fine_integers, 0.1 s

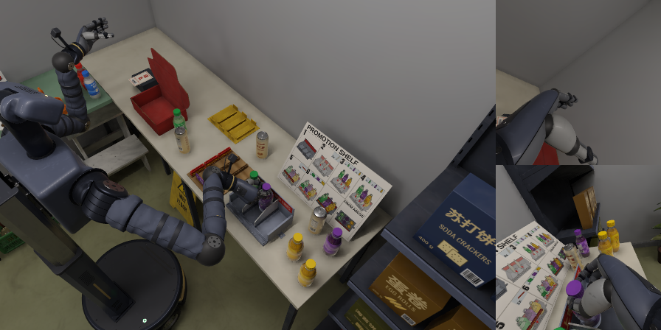R 537 -464 164, 78 -24 -57, -29 -96 1, 16, tips 16 24 124, 15 65 125, 7 45 63, -10 42 56, -22 42 51. L 547 330 543, 92 -40 5, -40 -92 -1, 96, tips 15 12 123, 21 -106 124, 4 -106 125, -13 -107 122, -28 -104 102. Base. Camera -70 -867 1272, 47 38 -80, 62 -78 -1
53706,-46444,16446,26400,-3843,13746,1624,1590,2373,12438,1491,6498,12544,682,4494,6293,-1001,4237,5592,-2175,4163,5062,54696,33042,54326,19434,-4117,20441,9600,1503,1196,12309,2111,-10565,12424,399,-10618,12530,-1256,-10691,12154,-2815,-10437,10222,0,0,0

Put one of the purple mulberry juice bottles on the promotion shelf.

53621,-46293,16411,26421,-3838,13733,121,1657,4273,11937,1779,4760,12004,681,4497,6286,-1013,4258,5568,-2124,4125,5118,54652,33105,54340,19427,-4108,20445,9600,1501,1195,12310,2112,-10562,12425,399,-10616,12531,-1257,-10692,12153,-2815,-10436,10223,-2,-1,3
